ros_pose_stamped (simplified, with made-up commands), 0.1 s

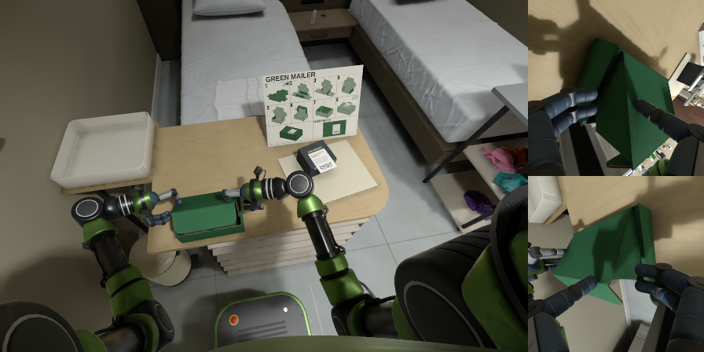R 447 18 156, 18 56 -81, -9 -81 -58, 46, tips 0 -32 130, 12 31 131, -12 31 131. L 481 225 109, 8 -58 -81, 37 -74 56, 47, tips 0 33 130, 12 -31 130, -12 -31 131. Base. Head -10 58. Camera 100 -12 864, 52 -9 -85, -17 -98 0
right_pose: {position: {x: 0.4468, y: 0.0178, z: 0.1556}, orientation: {x: -0.948, y: 0.071, z: -0.072, w: 0.302}}
right_gripper: {position: 0.0462}
right_thumb: {thumb_x: 0.0000, thumb_y: -0.0321, thumb_z: 0.1296}
right_index: {index_x: 0.0115, index_y: 0.0313, index_z: 0.1309}
right_middle: {middle_x: -0.0115, middle_y: 0.0312, middle_z: 0.1308}
left_pose: {position: {x: 0.4809, y: 0.2248, z: 0.1087}, orientation: {x: 0.932, y: 0.193, z: -0.020, w: 0.306}}
left_gripper: {position: 0.0466}
left_thumb: {thumb_x: 0.0000, thumb_y: 0.0326, thumb_z: 0.1295}
left_index: {index_x: 0.0115, index_y: -0.0308, index_z: 0.1303}
left_middle: {middle_x: -0.0115, middle_y: -0.0313, middle_z: 0.1307}
base: {forward: 0.0000, left: 0.0000, turn_left: 0.000}
head: {pan: -0.175, tilt: 1.014}

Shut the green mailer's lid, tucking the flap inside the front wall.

right_pose: {position: {x: 0.4175, y: 0.0399, z: 0.1770}, orientation: {x: -0.960, y: -0.149, z: -0.174, w: 0.161}}
right_gripper: {position: 0.0463}
right_thumb: {thumb_x: 0.0000, thumb_y: -0.0324, thumb_z: 0.1296}
right_index: {index_x: 0.0115, index_y: 0.0315, index_z: 0.1309}
right_middle: {middle_x: -0.0115, middle_y: 0.0314, middle_z: 0.1308}
left_pose: {position: {x: 0.4807, y: 0.2245, z: 0.1076}, orientation: {x: 0.932, y: 0.194, z: -0.021, w: 0.306}}
left_gripper: {position: 0.0440}
left_thumb: {thumb_x: 0.0000, thumb_y: 0.0300, thumb_z: 0.1293}
left_index: {index_x: 0.0115, index_y: -0.0310, index_z: 0.1304}
left_middle: {middle_x: -0.0115, middle_y: -0.0310, middle_z: 0.1306}
head: {pan: -0.173, tilt: 1.014}
